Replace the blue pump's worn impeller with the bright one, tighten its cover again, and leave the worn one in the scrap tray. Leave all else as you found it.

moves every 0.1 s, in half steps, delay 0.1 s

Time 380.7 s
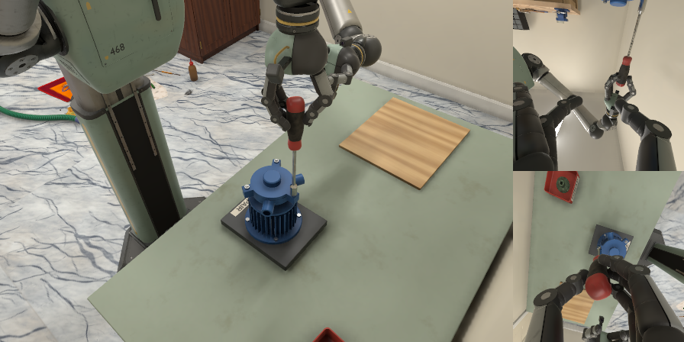C547 R511599374499600492406502533023t500478644i523509647m500519646r477510646e434520380 L524610421436479426575500434048t500534645i523399631m500468647r477397629e533586539

R496498500500520500500
R496498500500534500500e508504509
R496498500500540500500
R496498500500540500500e513508513
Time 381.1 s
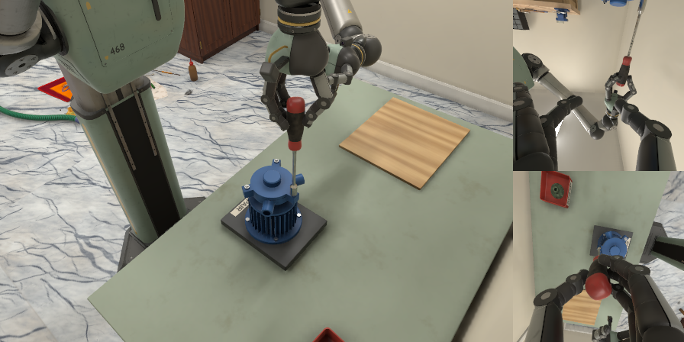C547 R511599374497600492414501551023t500478644i523509647m500519646r477510646e435520381 L524610421436479426575500434048t500534645i523399631m500468647r477397629e533586538

R496498500501542497500r500497501
R496498500501540497500r500495501e506502510
R496498500500526500500r500493501
R496498500500512500500r500491499
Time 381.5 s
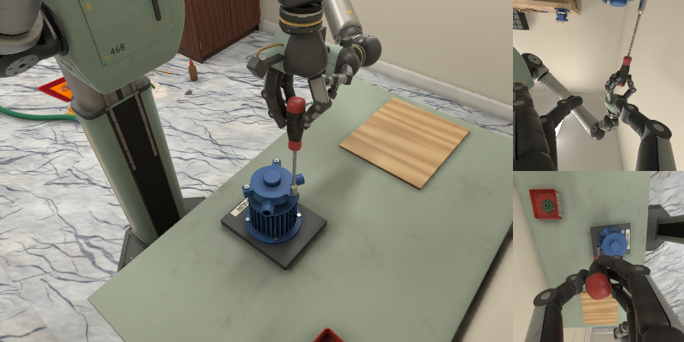C547 R511599374496600493428502569023t500478644i523509647m500519646r477509648e436520383 L523610421436479426575500434048t500534645i523399631m500468647r477397629e533586539

Rr500491498
Rr500490495
R496500500500506500500
R496500500500520500500
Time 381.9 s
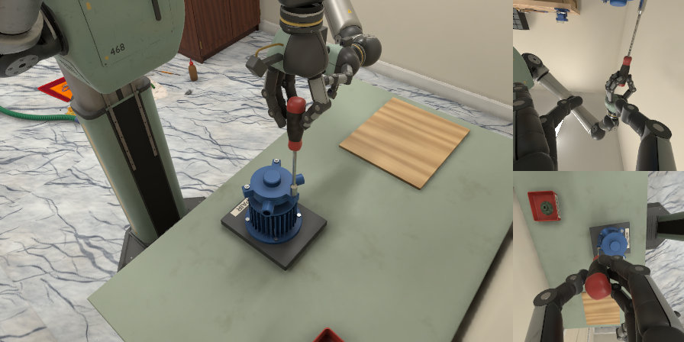C547 R511599374496600494430501571023t500478644i523509647m500519646r477508648e436521383 L523610421436479426575500434048t500534645i523399631m500468647r477397629e533586539

R496498500499536498500e509506506
R496498500499544498500
R496500500500540500500
R496498500500528500500e510506508
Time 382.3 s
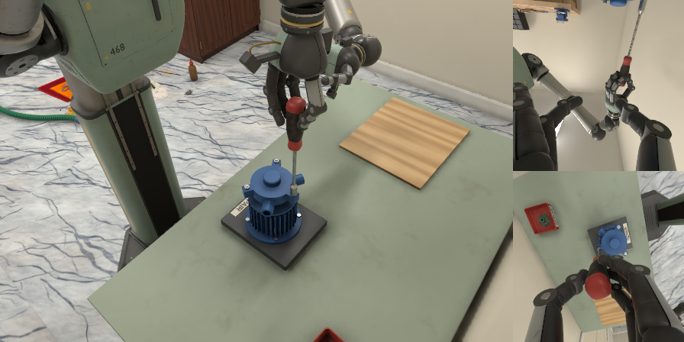C547 R511599374494600494448502585024t500477644i523509647m500519646r477509648e437522383 L524610421436479426575500434048t500534645i523399631m500468647r477397629e533586539

hold
hold
hold
R496500500502522499500
